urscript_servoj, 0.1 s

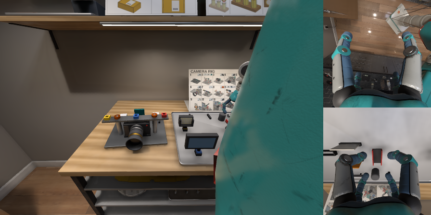R joints -45 50 36 104 63 -84 -14, 94 -654 102, 0 -1 -100, 98 -17 1, 64, tips 0 -39 123, 39 0 123, 0 39 123, -38 0 123. L joints 157 90 -122 91 -52 116 -63, 323 424 627, 0 0 -100, 0 -100 0, 126, tips 0 73 123, 73 0 123, 0 -73 123, -73 0 123. Torso joints 663. Base. Head -55 28. Camera 128 -75 386, 51 -72 -47, -82 -57 0
servoj([-0.7916, 0.8692, 0.6294, 1.8071, 1.1060, -1.4722, -0.2387]) # right
rq_move(125) # right
set_thumb([0.000, -0.039, 0.123]) # right
set_index([0.039, 0.000, 0.123]) # right
set_middle([0.000, 0.039, 0.123]) # right
set_ring([-0.038, 0.000, 0.123]) # right
servoj([2.7353, 1.5692, -2.1251, 1.5835, -0.9162, 2.0164, -1.0970]) # left
rq_move(0) # left
set_thumb([0.000, 0.073, 0.123]) # left
set_index([0.073, 0.000, 0.123]) # left
set_middle([0.000, -0.073, 0.123]) # left
set_ring([-0.073, 0.000, 0.123]) # left
set_torso([0.663])
set_base([0.000, 0.000, 0.0000])
set_head([-0.9604, 0.4902])

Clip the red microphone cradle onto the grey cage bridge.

servoj([-0.7711, 0.8643, 0.5992, 1.7755, 1.0940, -1.4569, -0.2503]) # right
rq_move(136) # right
set_thumb([0.000, -0.035, 0.122]) # right
set_index([0.034, 0.000, 0.122]) # right
set_middle([0.000, 0.035, 0.122]) # right
set_ring([-0.034, 0.000, 0.122]) # right
servoj([2.7350, 1.5679, -2.1250, 1.5833, -0.9156, 2.0160, -1.0964]) # left
